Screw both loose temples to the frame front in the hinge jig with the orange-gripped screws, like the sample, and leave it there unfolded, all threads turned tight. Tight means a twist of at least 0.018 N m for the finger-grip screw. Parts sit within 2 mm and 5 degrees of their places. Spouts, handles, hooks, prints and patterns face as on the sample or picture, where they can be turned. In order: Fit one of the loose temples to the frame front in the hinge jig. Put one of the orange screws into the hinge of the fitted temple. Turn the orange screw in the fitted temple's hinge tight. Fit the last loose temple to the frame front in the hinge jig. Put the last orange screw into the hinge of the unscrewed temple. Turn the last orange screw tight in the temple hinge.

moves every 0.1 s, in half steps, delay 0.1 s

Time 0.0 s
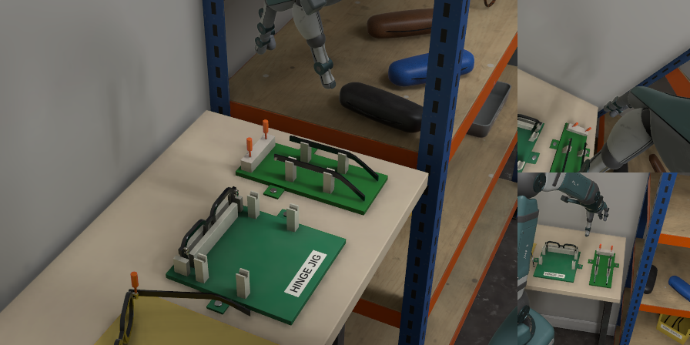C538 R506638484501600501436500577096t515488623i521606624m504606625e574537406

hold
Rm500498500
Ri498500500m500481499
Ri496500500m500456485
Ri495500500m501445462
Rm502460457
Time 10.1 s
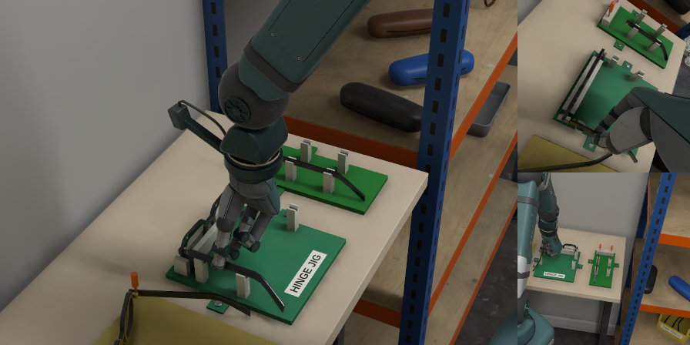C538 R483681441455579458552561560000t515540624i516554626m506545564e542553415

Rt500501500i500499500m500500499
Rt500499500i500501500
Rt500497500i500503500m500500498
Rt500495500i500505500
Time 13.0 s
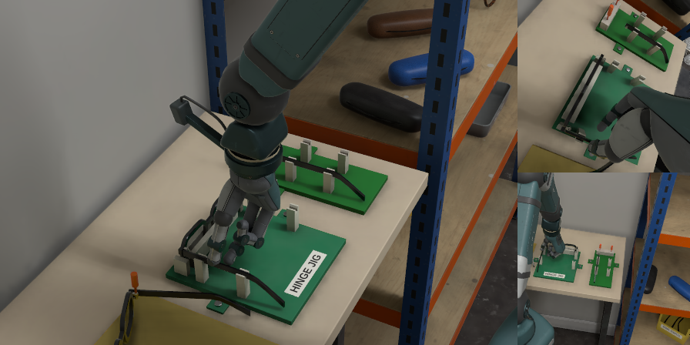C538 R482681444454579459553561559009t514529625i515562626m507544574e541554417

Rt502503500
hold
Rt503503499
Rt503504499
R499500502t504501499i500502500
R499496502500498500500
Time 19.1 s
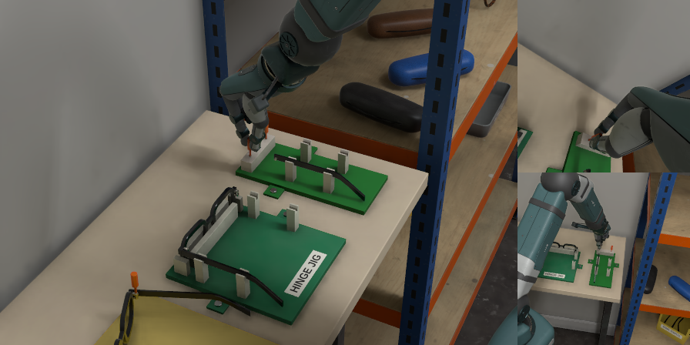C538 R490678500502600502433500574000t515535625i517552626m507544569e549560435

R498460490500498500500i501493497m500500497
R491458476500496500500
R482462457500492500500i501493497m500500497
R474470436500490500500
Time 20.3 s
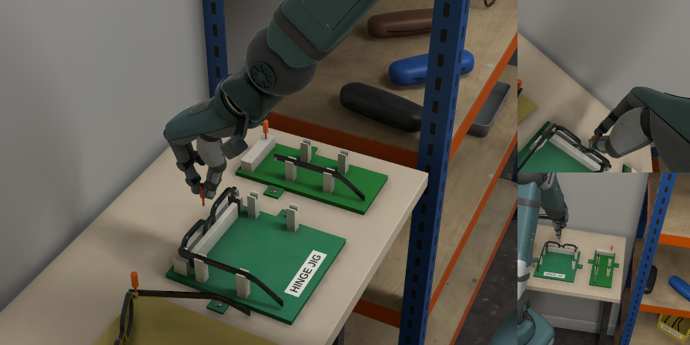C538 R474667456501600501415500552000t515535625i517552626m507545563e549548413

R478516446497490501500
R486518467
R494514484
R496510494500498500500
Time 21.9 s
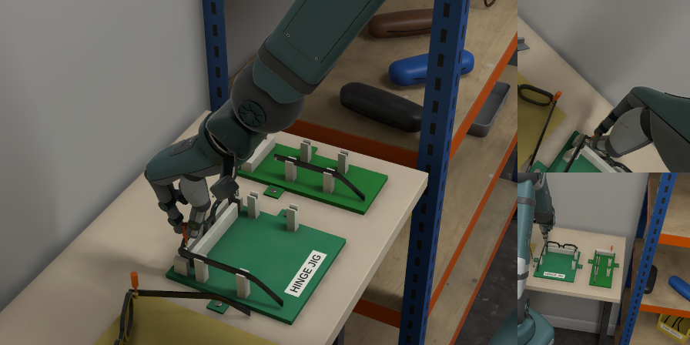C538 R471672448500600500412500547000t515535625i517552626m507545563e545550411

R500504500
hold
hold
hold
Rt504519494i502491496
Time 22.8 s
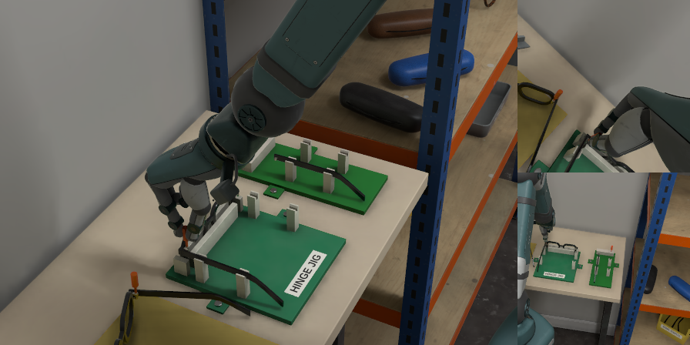C538 R470673448500600500412500547000t516536625i517553626m507545563e544551412

R500502500
Ri502486494
hold
hold
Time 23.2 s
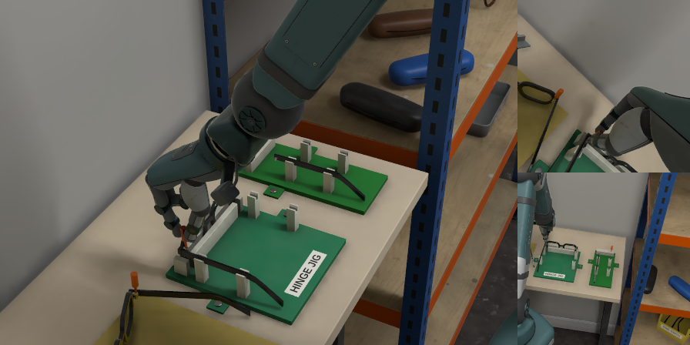C538 R471674447500600500412500547000t517538624i516555626m507545563e544551412

Rt500508497i501493497m500500501
Rt500496500i500504500m500500502
Rt499495500i501505500m500500503
Rt496497500i504503500
Rt493501500i507500500m500500502
Rt492504500i508497500m500499502
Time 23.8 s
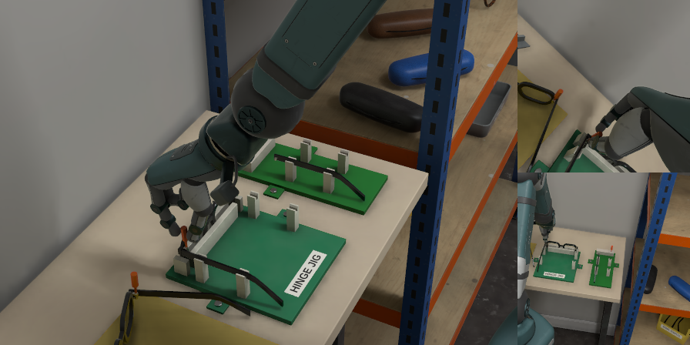C538 R470674448500600500412500547003t514534624i519559626m507545566e544551412

Rt494505500i505496500
Rt501508499i500493499m500500502
Rt508512498i496488497
Rt511514496i495485495
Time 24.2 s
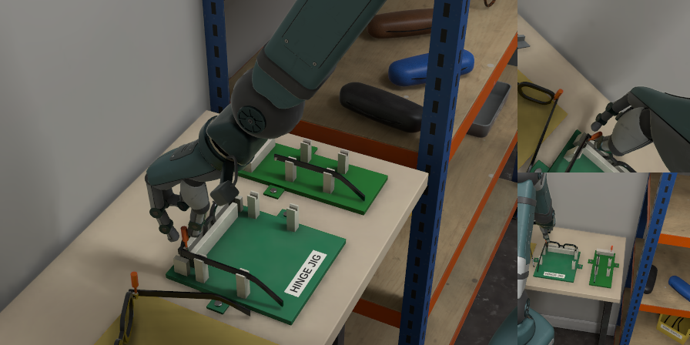C538 R470674448500600500412500547000t509540624i524553625m507544568e544551412

Rt512510498i496490497
hold
Rt512511497
Rt511514495i499489495m500500501
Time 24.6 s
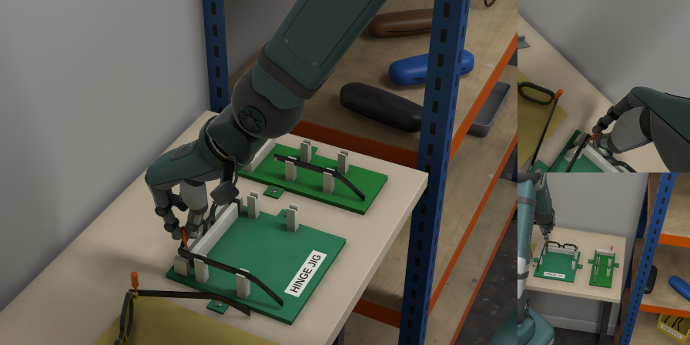C538 R470674447500600500412500547000t512538625i520553626m507545569e544551412

Rt510515494i499487494
Ri499486494
Rt507516494i500485494
Rt506517493
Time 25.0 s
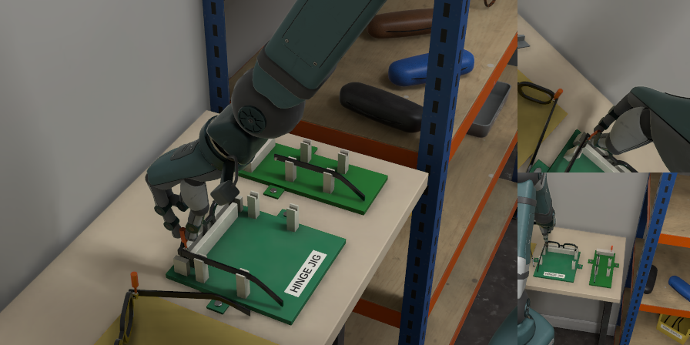C538 R471674448500600500412500547000t516538625i517554626m507545569e544551412

hold
Rt501500499i500501500
Rt500496500i500504500
Ri499505500
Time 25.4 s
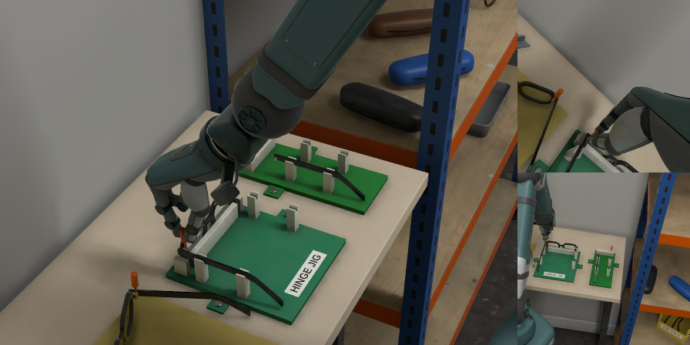C538 R471674448500600500412500547000t518536625i516556626m507545569e544551412

Rt497498500i502504500
Rt493500500i505501500
Rt490503500i508498500
Rt491504500i507496500
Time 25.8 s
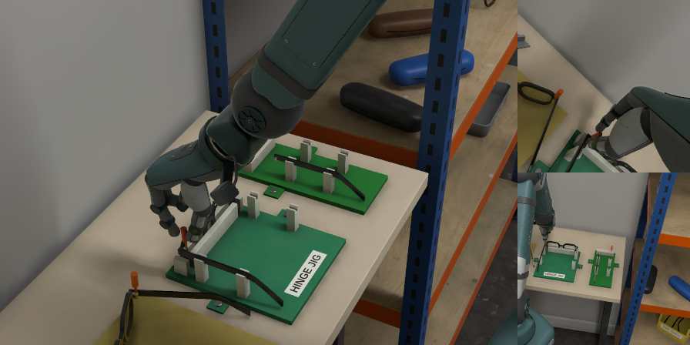C538 R470674447500600500412500547003t515534625i518559626m507545570e544551412

Rt498506499i503494499
Rt505511498i498489497
Rt511514497i496486496
Rt513510498i496490497
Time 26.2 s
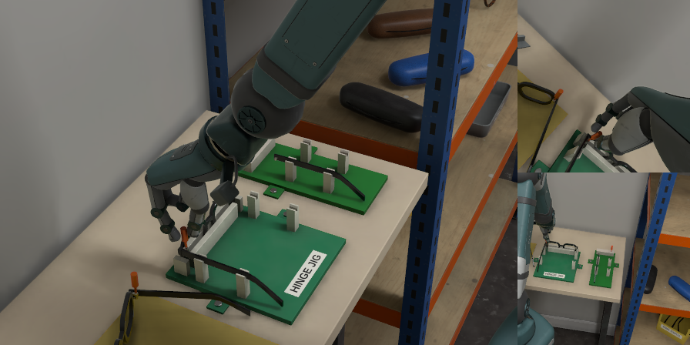C538 R470674448500600500412500547000t509540624i523552625m507545570e544551412

hold
Rt511510497i497490496
Rt511512495i498489495
Rt510514495i499488495
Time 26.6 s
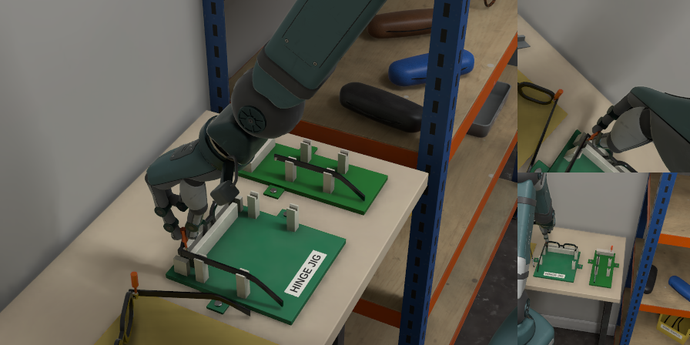C538 R470674448500600500412500547000t512538625i520553626m507545570e544551412

Rt508515494i499486494
Rt506516494
Rt506517494i500485494
hold
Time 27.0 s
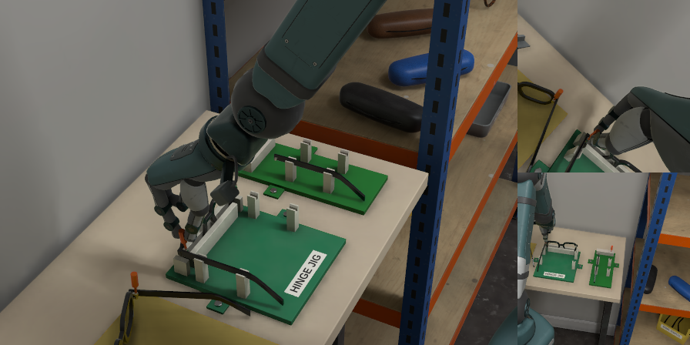C538 R470674448500600500412500547000t517538625i517554626m507545570e544551412

Rt500500499i499501500
Rt501497499i499504500
Rt501496500i499505500
Rt499497500i500504500
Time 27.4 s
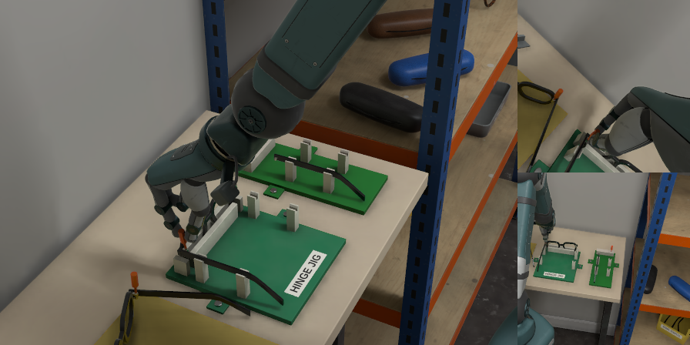C538 R470674448500600500412500547000t517536624i516556626m507545570e544551412

Rt495499500i504502500
Rt491501500i507499500
Rt491504500i509497500
Rt495505500i505495500
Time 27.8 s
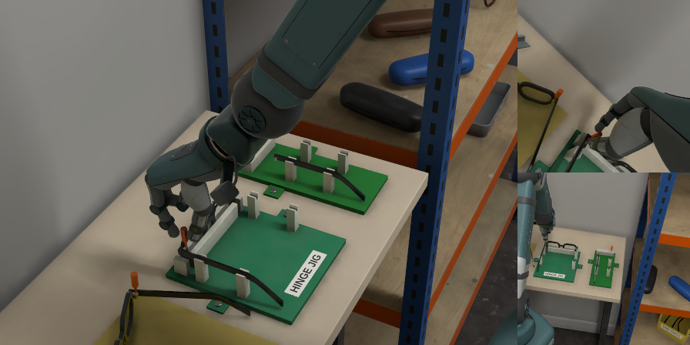C538 R470674448500600500412500547002t511535625i522558626m507545570e544551412

Rt502509499i499491498
Rt509513497i495486496
Rt511514496i495486495
Rt513510498i497490497
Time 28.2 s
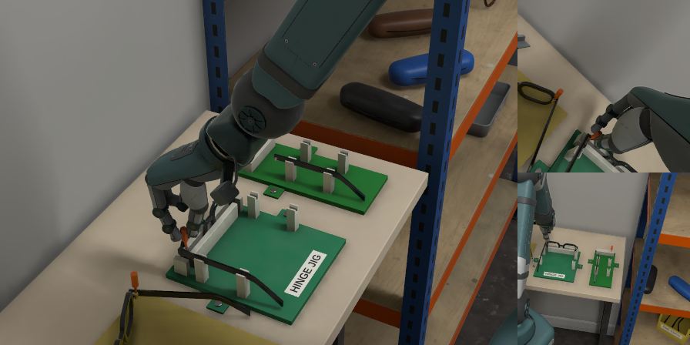C538 R470674448500600500412500547000t509540624i522552626m507545570e544551412

Rt512510497i498490496
Rt511512496
Ri498488495
Rt508515494i498486494
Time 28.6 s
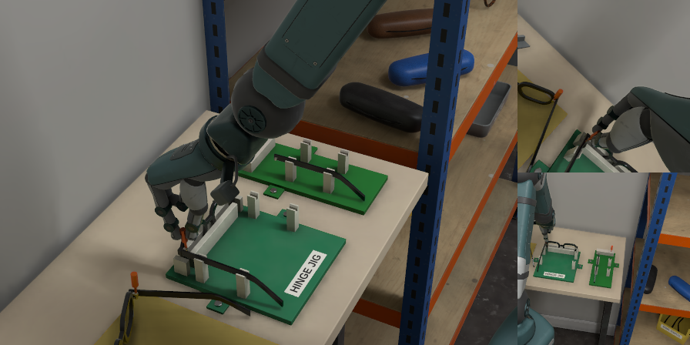C538 R471674448500600500412500547000t514538625i521554626m507545570e544551412

Rt508516494
Ri500485494
Rt505517493
hold
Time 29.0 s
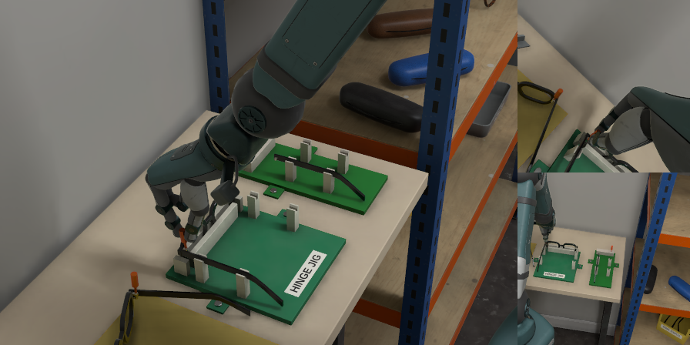C538 R471674448500600500412500547000t518538625i516554626m507545570e544551412

Rt500499499i500502500
Rt500496500i500505500
Rt499496500i499505500
Rt496498500i502503500
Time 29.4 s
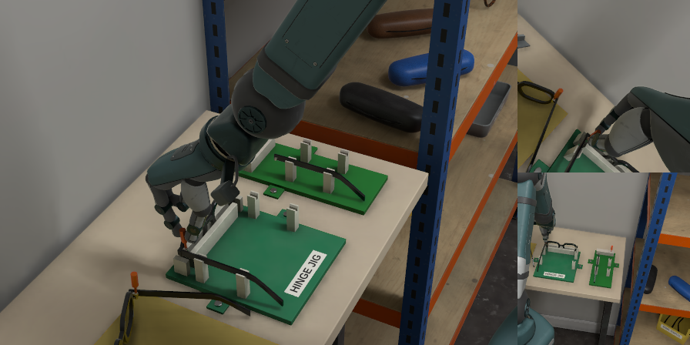C538 R471674448500600500412500547001t517535625i516557626m507545570e544551412

R500500500t492501500i506500500
Rt491503500i509498500
Rt493505500i507496500
Rt500507499i502494499
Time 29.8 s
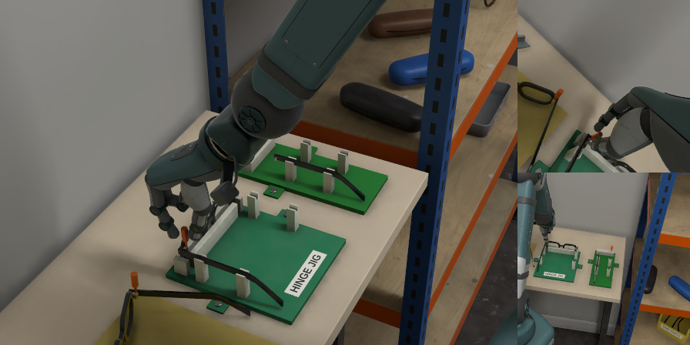C538 R470674447500600500412500547001t509535625i523558626m507545570e544551412

Rt507512498i497488497
Rt511514496i495485495
Rt512510498i496490497
Rt512510497
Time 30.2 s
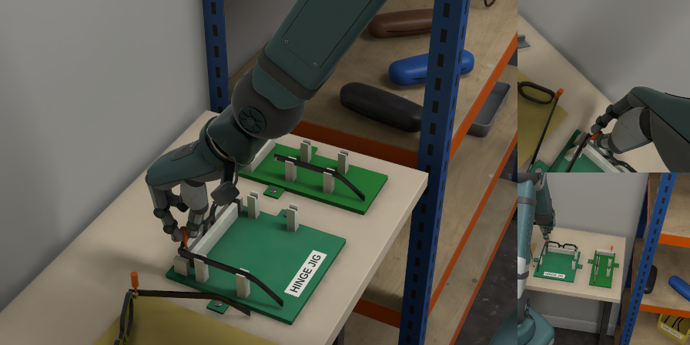C538 R471674447500600500412500547000t510540625i522552626m507545570e544551412

Rt511511497i498490496
Rt509513495i498488495
Rt508515494i498487494
Rt508516494i499486494
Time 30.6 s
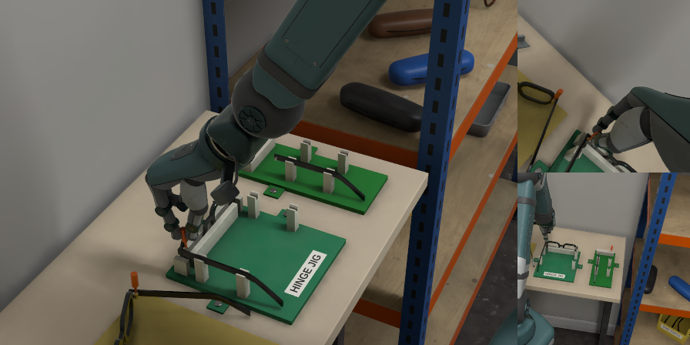C538 R470674448500600500412500547000t514538625i519554626m507545570e544551412

hold
Rt507518493
Rt506518493i501485494
Rt502501499i498501500
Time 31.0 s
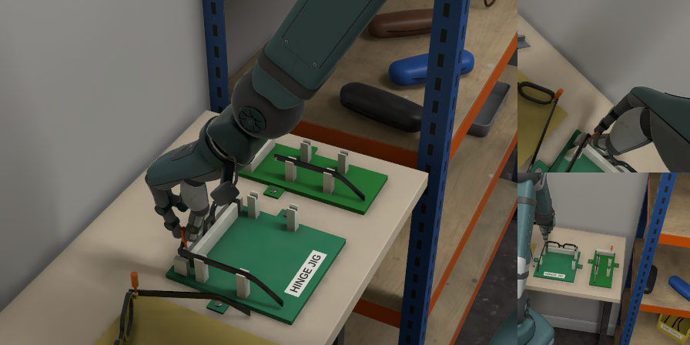C538 R470674448500600500412500547000t515537625i517554626m507545570e544551412

Rt502498499i499504500
Rt502497500i499505500
Rt500498500i501504500
Rt495499500i505502500
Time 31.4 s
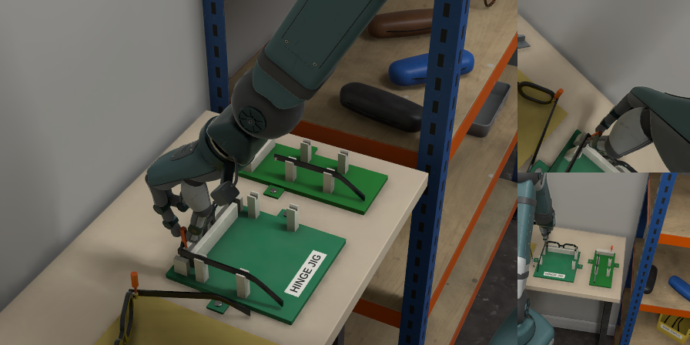C538 R470674447500600500412500547002t517534625i516558626m507545570e544551412

Rt491502500i508498500
Rt491504500i508496500
Rt496506499i504494499
Rt504510499i499491498
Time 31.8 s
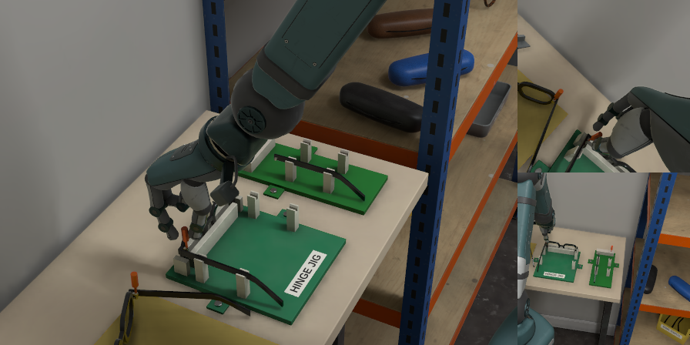C538 R470674447500600500412500547000t508536625i525557626m507545570e544551412

Rt510514497i496486496
Rt511514496i496486495
Rt512510497i496490496
Ri496490496
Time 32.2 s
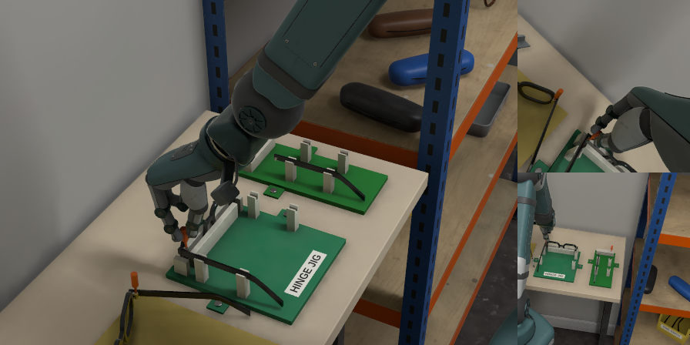C538 R471674448500600500412500547000t510541624i524551626m507545570e544551412

Rt512511496
Rt510514495i498488495
Rt509515494
Rt507516494i499486494
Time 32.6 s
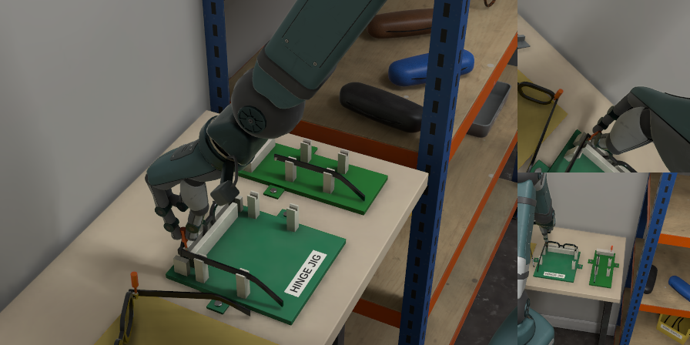C538 R470674448500600500412500547000t514538625i520554626m507545570e544551412

Rt507517494i500485494
hold
Rt506518493
Rt502499499i500503500
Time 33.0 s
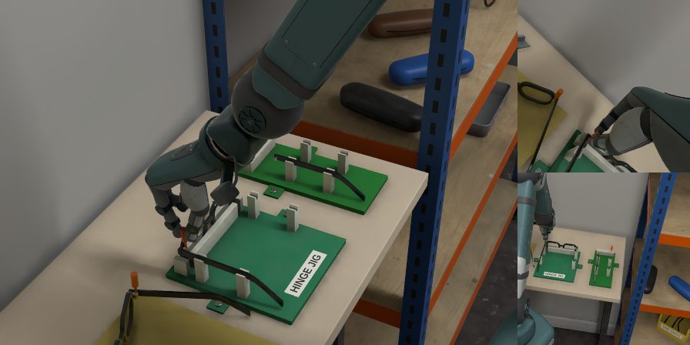C538 R471674448500600500412500547000t516537625i516554626m507545570e544551412

Rt501496500i499505500
Rt500496500i500505500
Rt496498500i503503500
Rt492501500i507500500
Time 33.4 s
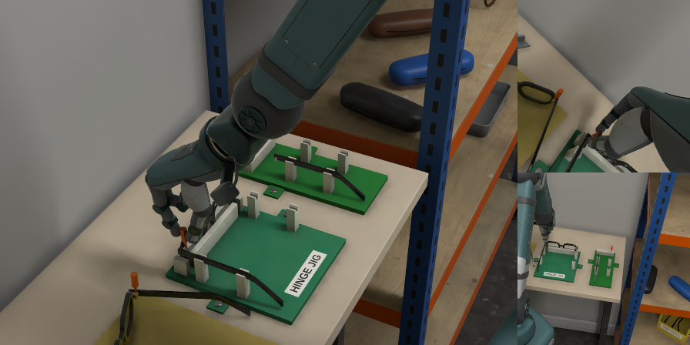C538 R470674447500600500412500547003t517534625i516559626m507545570e544551412

Rt490504500i508497500
Rt494505500i506495500
Rt501508499i501492499
Rt508513497i497488496
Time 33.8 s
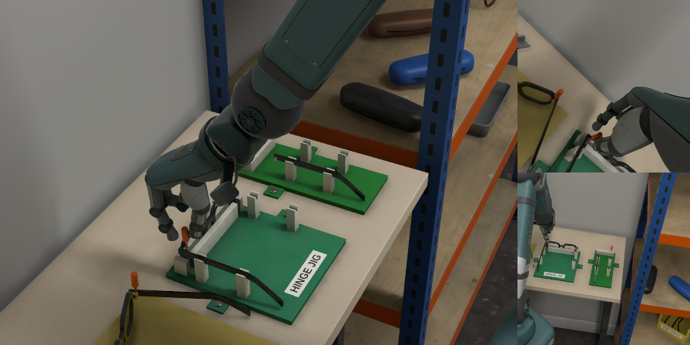C538 R470674447500600500412500547000t508536625i524557626m507545570e544551412

Rt511515496i495485495
Rt512510498i496490497
Rt512510497
Rt511512496i498490495
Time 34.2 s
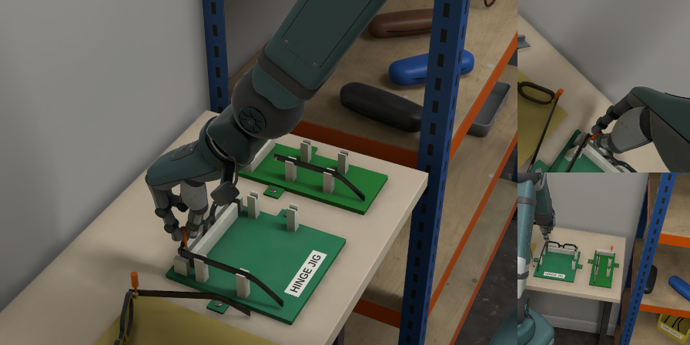C538 R470674447500600500412500547000t511539625i521553626m507545570e544551412

Ri499488495
Rt509515494i499487494
Rt508516494i499486494
Rt508517494i499485494
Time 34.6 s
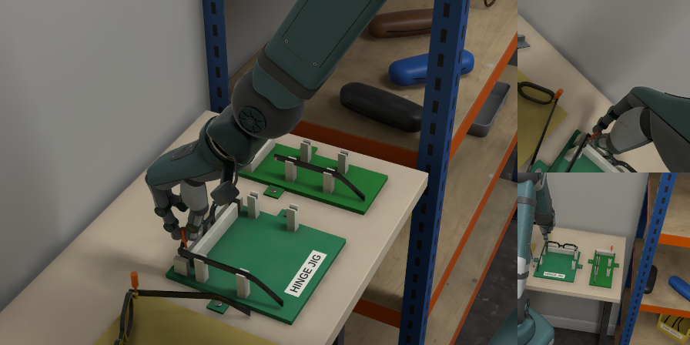C538 R471674448500600500412500547000t514538625i520554626m507545570e544551412

hold
Rt507517494
Rt504499500i497502500
Rt504496500i497505500
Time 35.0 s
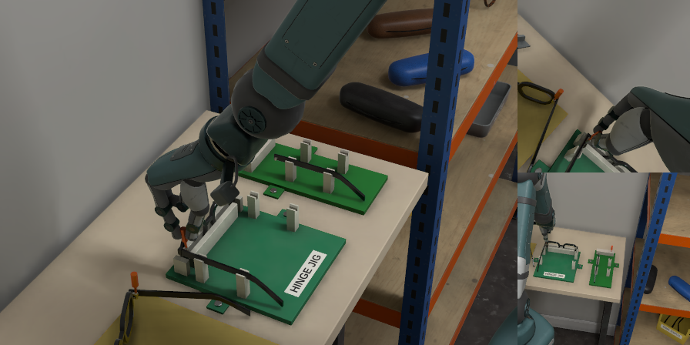C538 R470674447500600500412500547000t514538625i519554626m507545570e544551412

Rt504496499i497505499
Rt500498499i501503499
Rt494500500i505501500
Rt490503500i508498500
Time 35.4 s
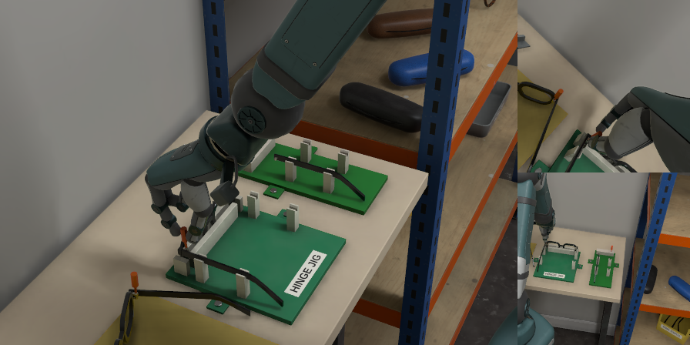C538 R470674447500600500412500547003t516534624i517559625m507545570e544551412

Rt491504500i508497500
Rt497507499i503494499
Rt506511499i498490498
Rt511514497i495485496
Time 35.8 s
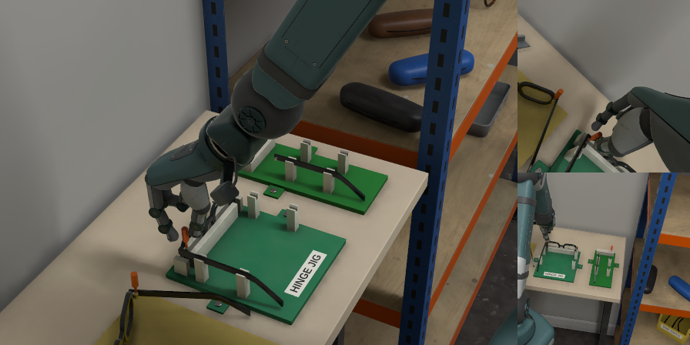C538 R470674448500600500412500547000t507539624i525554625m507545570e544551412

Rt513510498i496490497
hold
Rt511510497
Rt510512496i498488495
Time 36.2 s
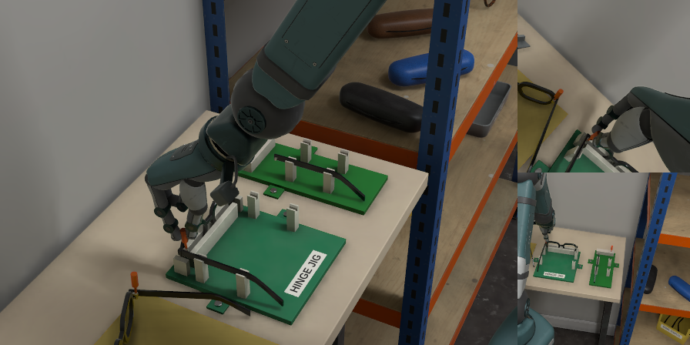C538 R470674447500600500412500547000t513539625i521554626m507545570e544551412

Rt508514494i498487494
Rt507515494i498486494
Rt507517494i499485494
R500500500t506517493
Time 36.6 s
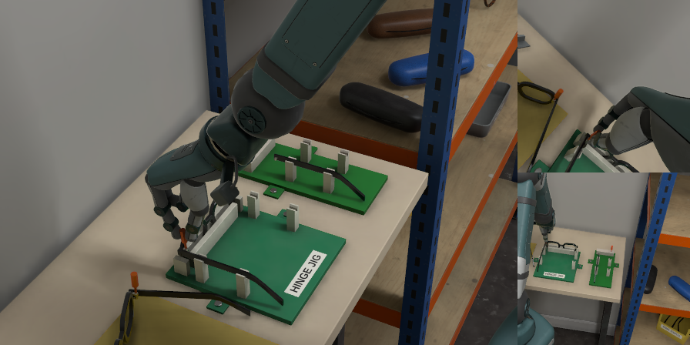C538 R470674448500600500412500547000t516538625i517554626m507545570e544551412

hold
Rt500500499i500501500
Rt500497500i500503500
Rt500496500i499505500
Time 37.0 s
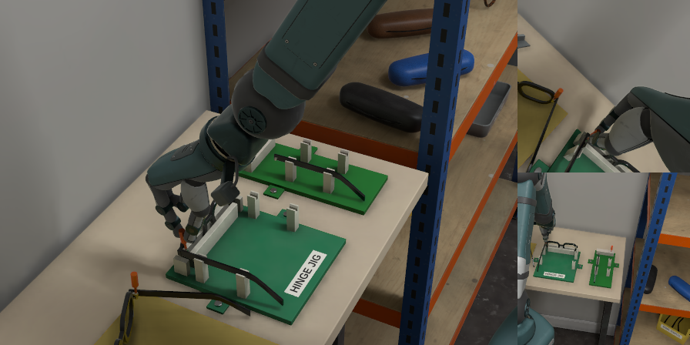C538 R471674448500600500412500547000t518536625i516555626m507545570e544551412

Rt499498500i501504500
Rt495499500i504502500
Rt491502500i507499500
Rt490504500i508497500
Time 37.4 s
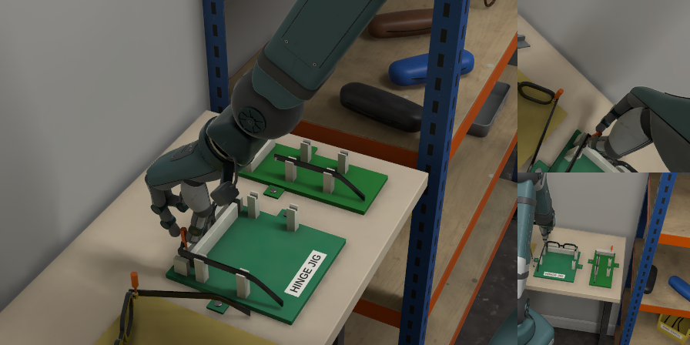C538 R470674447500600500412500547003t514534625i519559626m507545570e544551412

Rt495505499i505495499
Rt502509498i500492498
Rt509513497i496487496
Rt511514497i495486496
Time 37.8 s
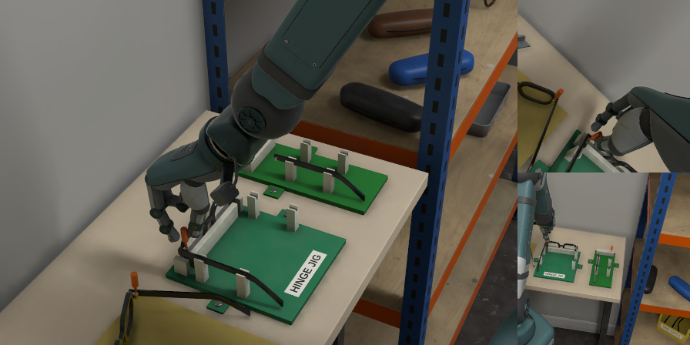C538 R470674447500600500412500547000t509540624i524553625m507545570e544551412

Rt512509498i496490497
Rt512510497
Rt511512496i499490496
Rt509514495i499488495
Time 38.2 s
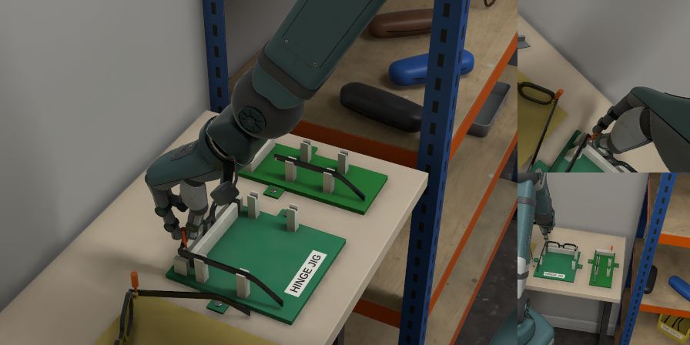C538 R470674447500600500412500547000t513538625i520553626m507545570e544551412

Rt508516494i499487494
Ri499486494
Rt506517494i500485494
Ri502485494
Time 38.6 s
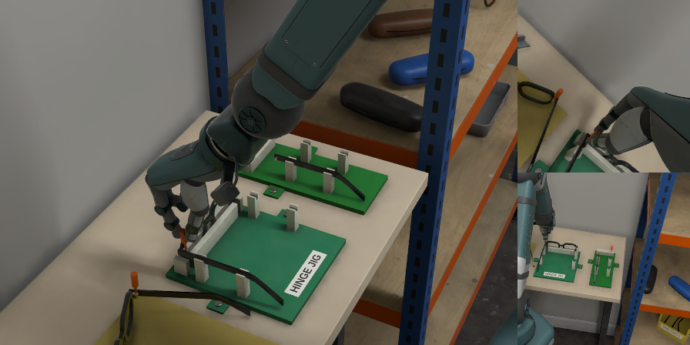C538 R471674448500600500412500547000t517538625i516554626m507545570e544551412

hold
Rt500499499i500502500
Rt500496499i499505500
Rt500496499
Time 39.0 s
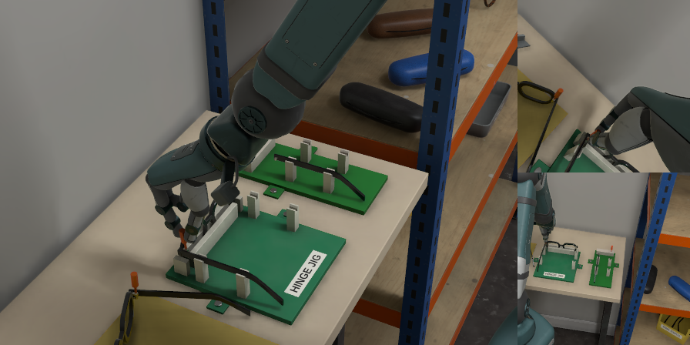C538 R471674448500600500412500547000t517536625i516556626m507545570e544551412

Rt497498500i503503500
R500500500t493500500i507500500
Rt490503500i509498500
Rt492505500i506496500
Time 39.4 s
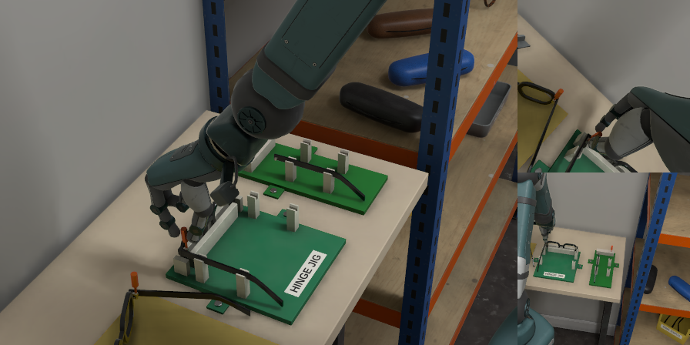C538 R470674447500600500412500547003t513534624i521559626m507545570e544551412

Rt499507499i501493499
Rt507512498i497488497
Rt511514497i495485495
Rt512510498i496490497
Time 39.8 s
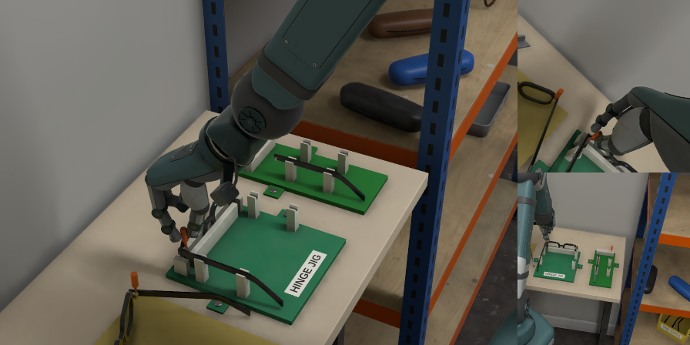C538 R470674447500600500412500547000t509540624i523552625m507545570e544551412

hold
Rt511511497
Rt510513496i499488495
Rt509514495i498487494
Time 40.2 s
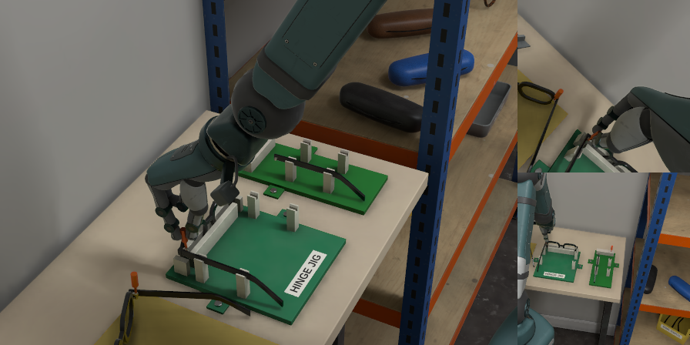C538 R471674448500600500412500547000t513539625i521554626m507545570e544551412

Rt508515494i498486494
Rt508516494i499485494
Rt507517493
hold
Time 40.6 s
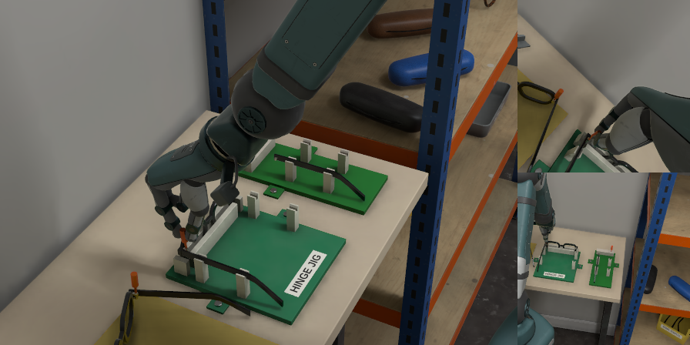C538 R471674448500600500412500547000t516538625i516554626m507545570e544551412

Rt501500500i500501500
Rt501497500i500504500
Rt501496500i499505500
Rt499497499i501503499
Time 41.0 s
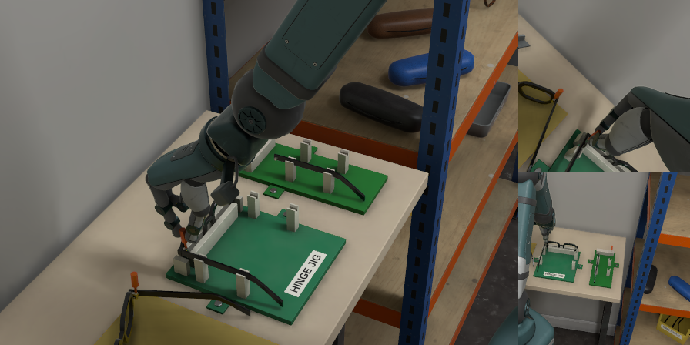C538 R471674448500600500412500547000t517536625i516556626m507545570e544551412

Rt495499500i505501500
Rt491502500i508499500
Rt491504500i508497500
Rt496506499i504495499
